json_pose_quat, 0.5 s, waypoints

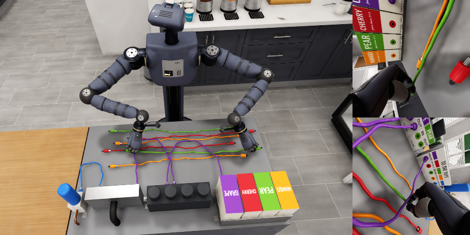R 488 -253 904, -7 -45 -89, 100 0 -8, 0, tips 15 43 124, 16 62 125, 6 44 68, -10 41 60, -22 40 55. L 515 441 902, -6 71 -70, -99 4 12, 0, tips 15 -44 122, 15 -61 126, 7 -45 63, -10 -42 56, -22 -42 51. Base. Camera 1167 -15 2052, -62 2 -79, 5 100 -2
{"right": {"position": [0.488, -0.253, 0.904], "rotation": [0.137, 0.679, 0.695, -0.192], "gripper": 0.000, "thumb": [0.015, 0.043, 0.124], "index": [0.016, 0.062, 0.125], "middle": [0.006, 0.044, 0.068], "ring": [-0.010, 0.041, 0.060], "little": [-0.022, 0.040, 0.055]}, "left": {"position": [0.515, 0.441, 0.902], "rotation": [0.236, -0.624, 0.680, 0.304], "gripper": 0.000, "thumb": [0.015, -0.044, 0.122], "index": [0.015, -0.061, 0.126], "middle": [0.007, -0.045, 0.063], "ring": [-0.010, -0.042, 0.056], "little": [-0.022, -0.042, 0.051]}, "base": [0.000, 0.000, 0.000]}

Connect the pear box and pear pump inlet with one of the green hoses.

{"right": {"position": [0.486, -0.254, 0.908], "rotation": [0.133, 0.677, 0.696, -0.198], "thumb": [0.016, 0.049, 0.122], "index": [0.017, 0.054, 0.123], "middle": [0.007, 0.044, 0.070], "ring": [-0.010, 0.041, 0.062], "little": [-0.021, 0.039, 0.056]}, "left": {"position": [0.512, 0.442, 0.908], "rotation": [0.232, -0.623, 0.681, 0.308], "thumb": [0.024, -0.088, 0.089], "index": [0.029, -0.007, 0.086], "ring": [-0.011, -0.043, 0.055], "little": [-0.021, -0.040, 0.052]}, "base": [0.000, 0.000, 0.001]}
